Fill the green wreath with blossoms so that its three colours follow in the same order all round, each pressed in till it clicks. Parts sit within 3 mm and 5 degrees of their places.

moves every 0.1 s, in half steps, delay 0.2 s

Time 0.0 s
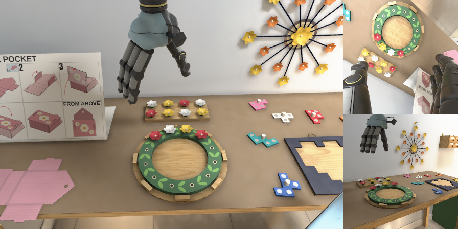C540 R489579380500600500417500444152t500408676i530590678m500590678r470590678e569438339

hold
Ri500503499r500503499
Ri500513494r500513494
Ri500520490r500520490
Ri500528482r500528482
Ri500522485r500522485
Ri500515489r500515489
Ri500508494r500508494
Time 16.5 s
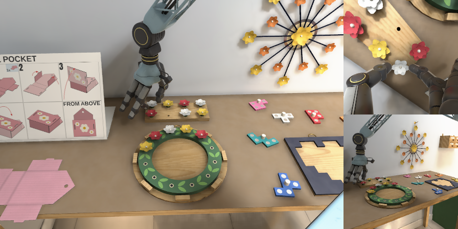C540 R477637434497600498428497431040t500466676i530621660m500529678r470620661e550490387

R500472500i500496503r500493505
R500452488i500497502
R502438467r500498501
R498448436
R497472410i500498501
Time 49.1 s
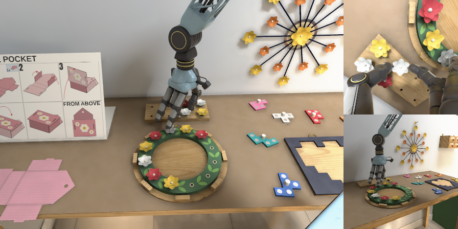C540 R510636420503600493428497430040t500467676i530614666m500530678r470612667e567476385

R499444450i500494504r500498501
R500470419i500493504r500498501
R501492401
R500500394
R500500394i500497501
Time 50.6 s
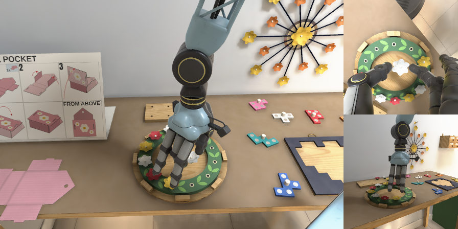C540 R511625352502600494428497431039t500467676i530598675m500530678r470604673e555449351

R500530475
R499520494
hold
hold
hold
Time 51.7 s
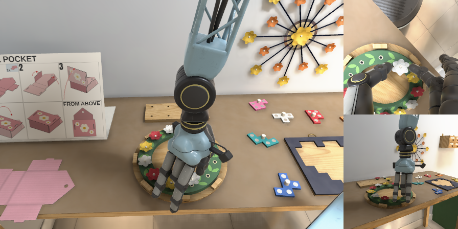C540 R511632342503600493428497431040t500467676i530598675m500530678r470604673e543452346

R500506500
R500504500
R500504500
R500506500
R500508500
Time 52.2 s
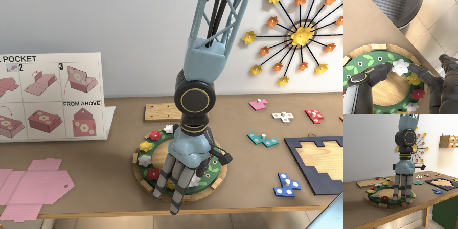C540 R511634342503600493428497431040t500467676i530598675m500530678r470604673e542454346

R500506500
hold
hold
Rm500492498
Rt500502499m500496499r500502499
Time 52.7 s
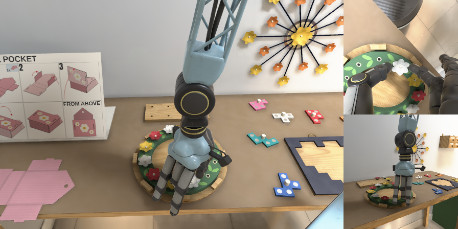C540 R511636342503600493428497431040t500467676i530598675m500530678r470604673e540455347

Rt500499500m500501500r500501500
hold
Rt500499500m500501500
Rt500499500m500501500r500499501
Rt500498500i500503498m500502500r500501499
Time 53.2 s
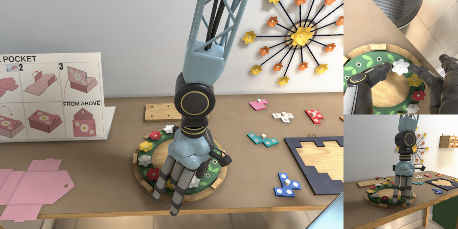C540 R511636342503600493428497431043t500466676i530598675m500532678r470604672e540455347

Rt500494500i500508496m500505500r500506496
Ri500515492m500505500r500513491
Rt500496500i500515491r500514490
Ri500516489r500511492
Ri500512490r500506495
Ri500509493r500505496
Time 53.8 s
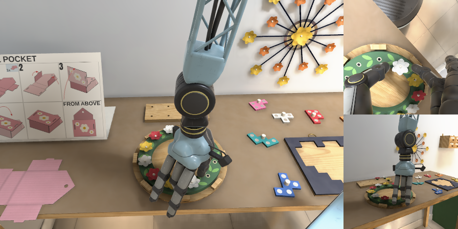C540 R511636342503600493428497431053t500461676i530611668m500537678r470615665e540455347

R500494500i500505496r500505495
R500484500r500504496
R497476495r500503497
R490474490r500505496
R479480480
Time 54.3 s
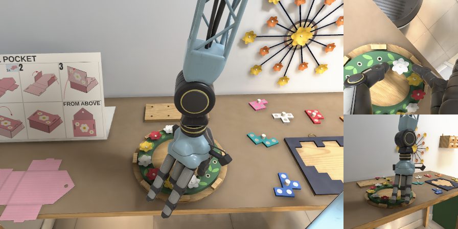C540 R511634342503600493428497431054t500460676i530624657m500537678r470620661e542454346

R471490468i500501499
R468500468
R473508472
R484514484
R495518491
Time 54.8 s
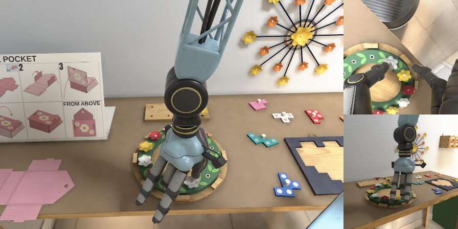C540 R506630336503600493428497430054t500460676i530624658m500537678r470625657e541451342

R499518498
R502520499
R500518500
R499518498
hold
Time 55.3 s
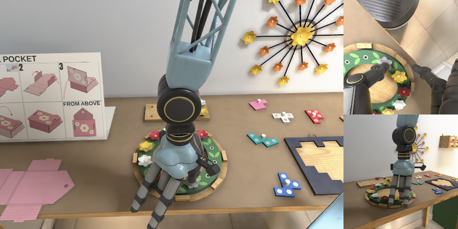C540 R504632334504600495428499431053t500461675i530624658m500537678r470625657e536453339

hold
R500500500
R502482508
R506472538
R509472573498500504500
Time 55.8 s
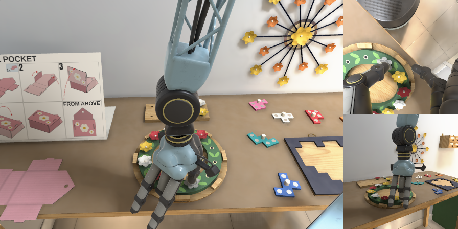C540 R504632334504600496428500430054t500460676i530624658m500537678r470625657e536452338

R507484597
R507494606499500503500
R509500610501500502500
R509500610
R508500611503500501500
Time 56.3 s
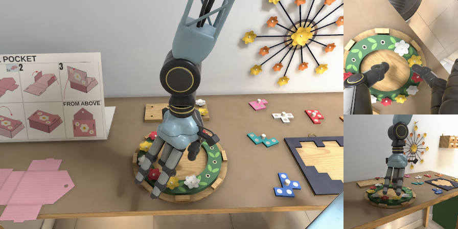C540 R505627352502600494428497430054t500460676i530624658m500537678r470625657e550452351

R509500610504500502500
R509500610
R509500610
R508500611503500501500
R508500611504500502500
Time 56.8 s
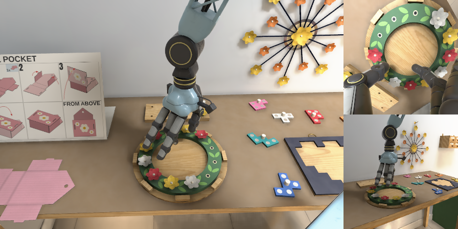C540 R507627381501600495429497430054t500460676i530624658m500537678r470625657e560457365

R509500610
R509500610504502502500
R509500610
R507500606
R508506599503500501500
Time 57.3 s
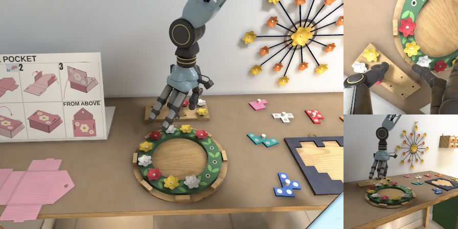C540 R509627411499600496428497430054t500460676i530624658m500537678r470625657e569465377

R507514586504500502500
R505518553
R502520524
hold
R498504501
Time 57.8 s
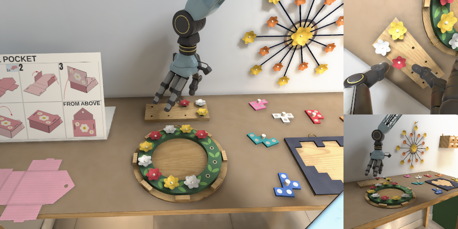C540 R511629434498600497428497430054t500460676i530624658m500537678r470625657e574475387

hold
hold
R499512498
R499524498
R499528498
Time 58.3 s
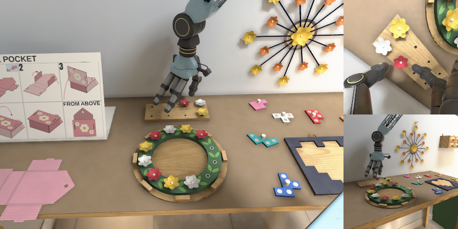C540 R510631435498600498428497430054t500460676i530624658m500537678r470625657e573476387

R500524500
R500514500
R500508500
R500504500
hold
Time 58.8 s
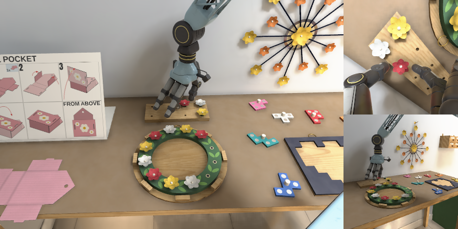C540 R510637435498600498428497430054t500460676i530624658m500537678r470625657e571480389

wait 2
Rt500504500m500496500
Rt500506500m500495500
Rm500495500
Rt500506500m500495500
Rt500502500i500501499m500498500r500499500
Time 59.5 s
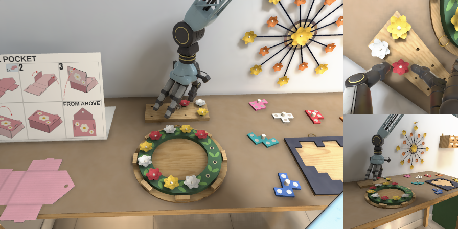C540 R510637435498600498428497430047t500463676i530624658m500534678r470625657e571480389

Rt500505499i500499500m500493499r500497502
Rt500506498i500495504m500491497r500493506
Ri500492506r500492506
Rt500506499i500493505m500491498r500492506
Rt500506499i500496503r500492506
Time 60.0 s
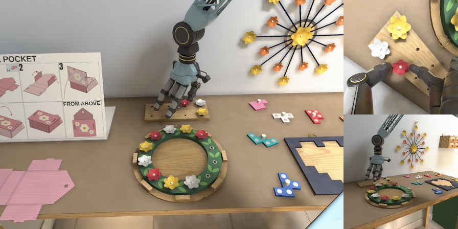C540 R510637435498600498428497430040t500467676i530617663m500530678r470621660e571480389

R499490498i500499500r500492505
R499472498r500492505
R503452489500506500500i500502499r500492505
R506438474500520500500r500493504
R509448447500530500500r500494504
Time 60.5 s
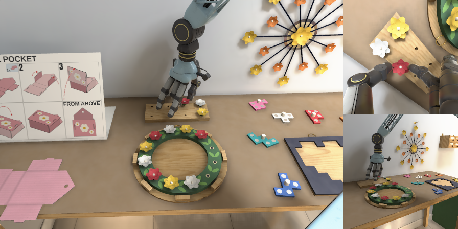C540 R510634434498600498428497431040t500467676i530605672m500530678r470608668e572478388

R510472421498536501500r500494504
R513494405497538499500r500494503
R515500402499538498500
R515500400499536498500
R516498399498536501500
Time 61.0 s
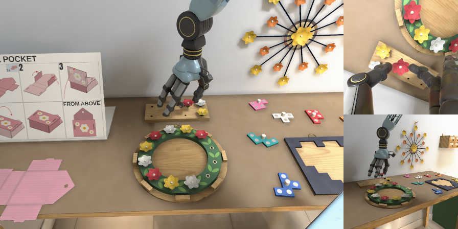C540 R513625416497600499411497455039t500467676i530608670m500530678r470599674e570464376

R515500402498538501500
R515500402499538498500
R515500400499536498500
R515500400497536499500
R515500402498538501500
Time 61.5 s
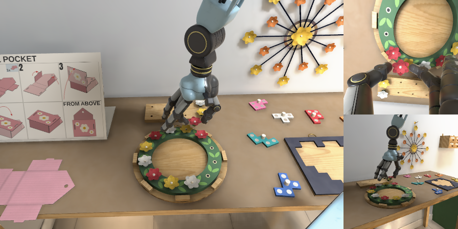C540 R517625390497600500401497488039t500467676i530608670m500530678r470597675e562453361

R515500402500538500500
R516500399499536498500
R515500402499536498500
R515508409497534499500
R512520420497532499500
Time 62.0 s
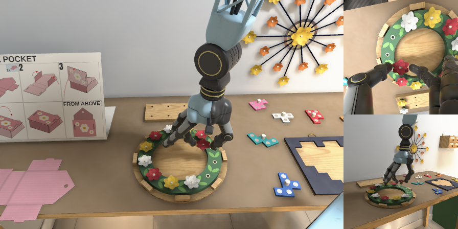C540 R522625364497600501403497523039t500467676i530608670m500530678r470597675e553446344

R510528444499524498500
R503530473499512498500
R501522490500504500500
hold
R500500500
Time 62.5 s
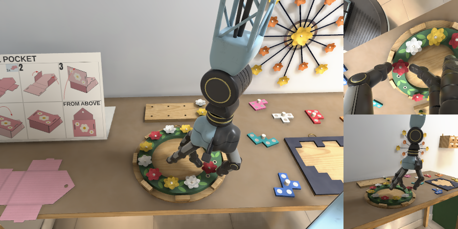C540 R524631349498600501410497543040t500467676i530608670m500530678r470597675e543447336

hold
hold
R500500500
hold
R498504501
R498508501
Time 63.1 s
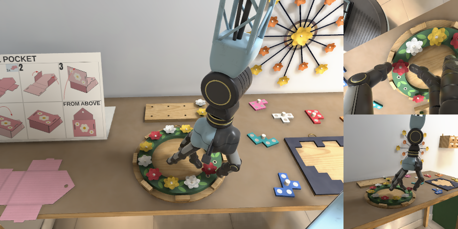C540 R524631349497600501410497543040t500467676i530608670m500530678r470597675e542448337

R497510499
R500510500
R500508500
hold
R500504500
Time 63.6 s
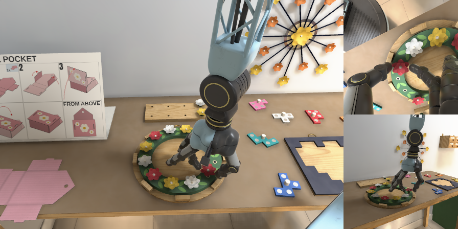C540 R524633349498600501410497543040t500467676i530608670m500530678r470597675e540450338

R500506500
R500508500
R500508500
hold
hold
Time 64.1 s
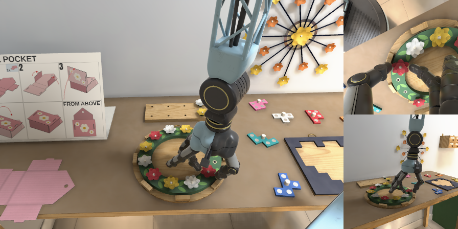C540 R524635349498600501410497543040t500467676i530608670m500530678r470597675e539451339

hold
Rt500503499i500501499m500496499
Rt500500499i500501500m500499500
Rt500499500m500501500
Rt500499500i500501499
Rt500499500m500501500
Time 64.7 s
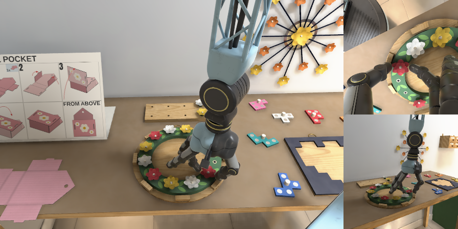C540 R524635349498600501410497543041t500467676i530607671m500531678r470597675e538451339

Rt500499500i500498501m500501500
Rt500495500i500499501m500505500r500502499
Rt500494500i500509494m500505500r500513493
Rt500495500i500514490r500520489
Ri500513490r500517490
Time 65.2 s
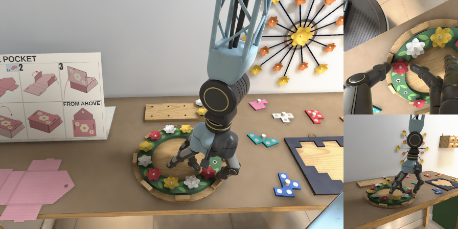C540 R524635349497600501410497543047t500464676i530607671m500534678r470598674e538451339

Rt500499500i500510492r500514490
hold
R500494500i500504496r500509492
R500486500r500505496
R497478502i500503497r500505496
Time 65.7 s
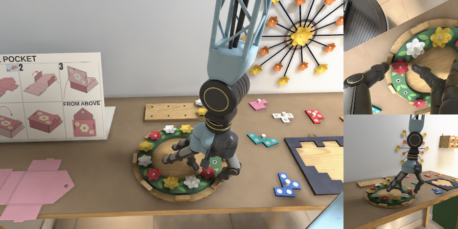C540 R524635349498600501410497543054t500460676i530622660m500537678r470619662e538451339

R489474504i500505496
R476478511
R463486516i500504496r500502498
R456496520i500501499
R464508518
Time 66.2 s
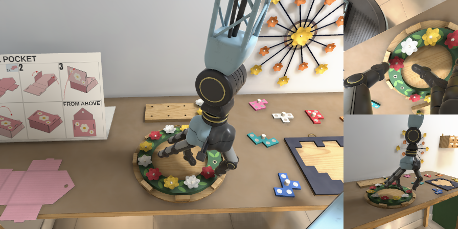C540 R520630351497600501410497543054t500460676i530625657m500537678r470623659e542448336

R477514513
R490516506
R497516502
R498518501
R498518501
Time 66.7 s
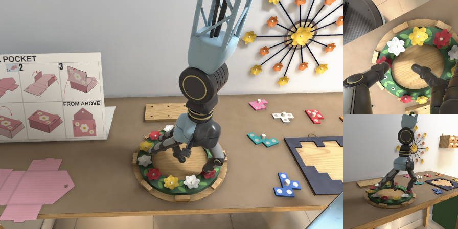C540 R514632354498600501410498543054t500460675i530625657m500537678r470623659e539450337

hold
hold
R498496501t500501502
R500480509
R510470538
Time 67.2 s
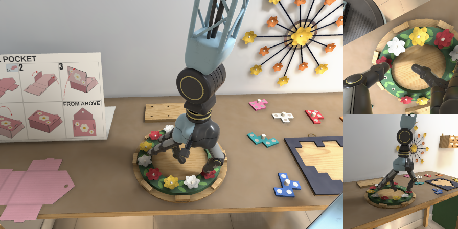C540 R514632354500600500410500543054t500460675i530625657m500537678r470623659e537451337

R517472571t500500499
R520484597t500500499
R523494606
R524498608
R524500608
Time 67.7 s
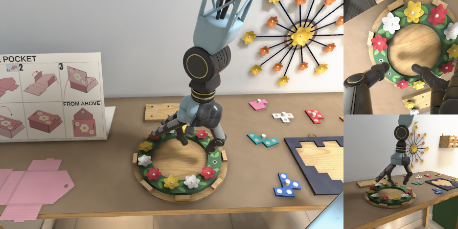C540 R517627370498600501410497543053t500461676i530625657m500537678r470623659e547448342

R523500609
R523500609
R524500608e527522547
R523500606
R521504598
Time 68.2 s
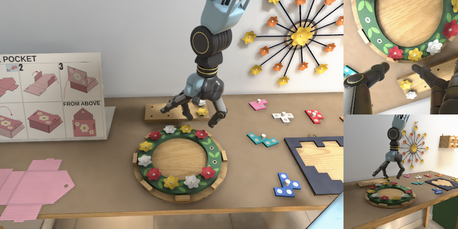C540 R523627398498600501410498543053t500461676i530625657m500537678r470623659e557453358

R519512586
R511520556
R504522528
R501516506
hold
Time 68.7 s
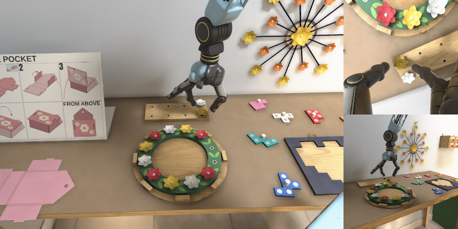C540 R527630419497600500410498543053t500461676i530625657m500537678r470623659e563460370

hold
hold
R498512501
R498522501
R498526501
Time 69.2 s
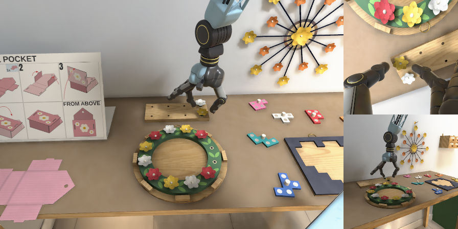C540 R527631420497600501410497543053t500461676i530625657m500537678r470623659e562462371

R500520500
R500514500
R500510500
hold
hold
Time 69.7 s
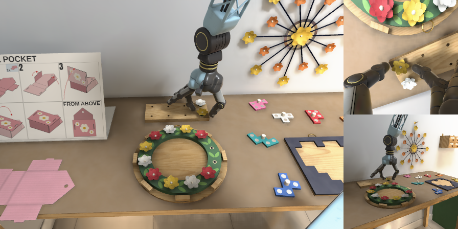C540 R527637420497600501410497543053t500461676i530625657m500537678r470623659e560465374

hold
Rt500503500m500496499r500502498
Rt500505500m500494499
hold
Rt500505500m500496500
Rt500505500m500496500
Rt500501500i500499501m500499500
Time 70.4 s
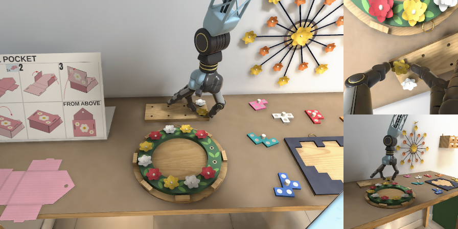C540 R527637420497600501410497543045t500464676i530625657m500533678r470622659e560466374

Rt500504499i500496503m500494499r500500499
Rt500504499i500493506m500492498r500495504
Rt500505499i500493506r500493506
Rt500505499i500492506m500492498r500494505
R500490500i500492506r500496503
